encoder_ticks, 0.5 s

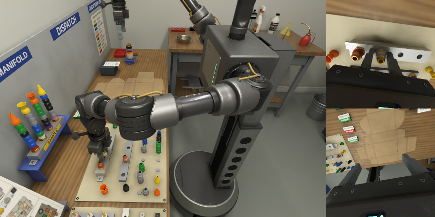R joints 141 20 -136 80 -78 50 136, 556 -288 395, 0 0 -100, 0 -100 0, 110. L joints 93 23 -112 74 -71 9 -48, 609 246 46, 0 0 -100, -16 -99 0, 36. Torso joints 752. Base. Camera 379 734 726, -4 -76 -65, -100 4 2
3656,2274,502,2959,1159,2620,3590,110,3111,2315,777,2886,1239,2149,1500,36,752,0,0,2048

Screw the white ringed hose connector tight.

3659,2270,497,2956,1161,2626,3588,110,3115,2313,773,2887,1240,2151,2334,36,751,0,0,2048
